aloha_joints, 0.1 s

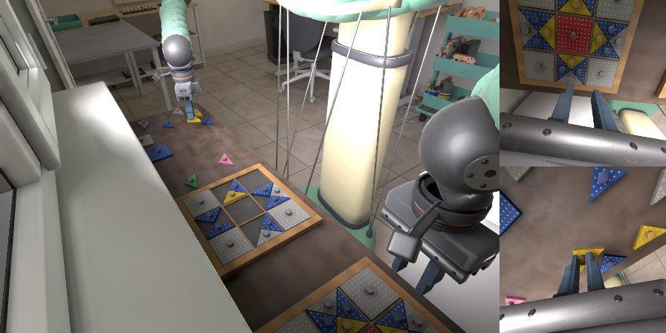R joints 42 49 -85 125 46 -83 98, 466 -147 62, 0 0 -100, -35 -94 0, 11. L joints -16 108 -42 123 69 -32 40, 361 629 131, 0 0 -100, 0 -100 0, 28. Torso joints 853. Base. Camera 636 751 502, -30 -74 -60, -90 42 -7
[-0.273, 1.878, -0.731, 2.140, 1.204, -0.564, 0.693, 0.26, 0.729, 0.851, -1.475, 2.185, 0.801, -1.442, 1.712, 0.10, 0.853, 0.000, 0.000, 0.000]

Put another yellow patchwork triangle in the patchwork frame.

[-0.273, 1.880, -0.731, 2.140, 1.206, -0.563, 0.691, 0.26, 0.772, 0.746, -1.496, 2.186, 0.819, -1.514, 1.638, 0.00, 0.852, 0.000, 0.000, 0.000]
